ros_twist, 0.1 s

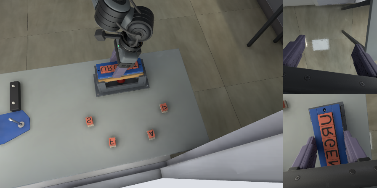R 222 -400 941, -10 -36 -93, -96 26 0, 55. L 506 92 1130, 11 -13 -99, -49 -87 6, 94. Base. Camera 564 -507 1536, -33 22 -92, 45 89 5

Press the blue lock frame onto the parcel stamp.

right_twist: {linear: {x: 0.000, y: 0.000, z: 0.000}, angular: {x: 0.00, y: 0.00, z: 0.00}}
right_gripper: {position: 0.080}
left_twist: {linear: {x: 0.000, y: 0.000, z: 0.000}, angular: {x: 0.00, y: 0.00, z: 0.00}}
left_gripper: {position: 0.094}
cmd_vel: {linear: {x: 0.000, y: 0.000}, angular: {z: 0.00}}
